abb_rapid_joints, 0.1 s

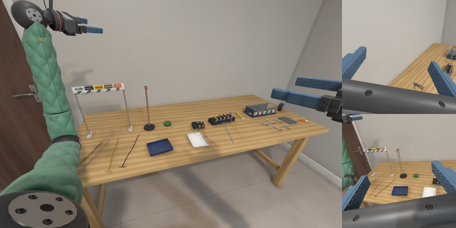R joints 53 24 -19 143 -113 70 19, 531 -5 532, 40 92 -7, 92 -39 5, 110. L joints 40 57 40 110 -113 87 -22, 556 763 675, 100 -2 -7, -4 -94 -34, 110. Torso joints 617. Camera 136 55 629, 73 48 -49, 55 -83 0
T_ROB_R: MoveAbsJ [52.9,24.0,-19.1,142.9,-113.0,70.2,19.3], vmax, fine, tool0;
T_ROB_R: g_MoveTo 110.0;
T_ROB_L: MoveAbsJ [39.8,57.4,39.7,110.1,-113.4,87.1,-21.9], vmax, fine, tool0;
T_ROB_L: g_MoveTo 110.0;
Set_torso [617.2];

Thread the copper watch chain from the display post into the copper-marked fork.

T_ROB_R: MoveAbsJ [52.9,24.0,-19.1,142.9,-113.0,70.2,19.4], vmax, fine, tool0;
T_ROB_L: MoveAbsJ [39.8,57.4,39.7,110.0,-113.4,87.2,-21.9], vmax, fine, tool0;
T_ROB_L: g_MoveTo 107.0;
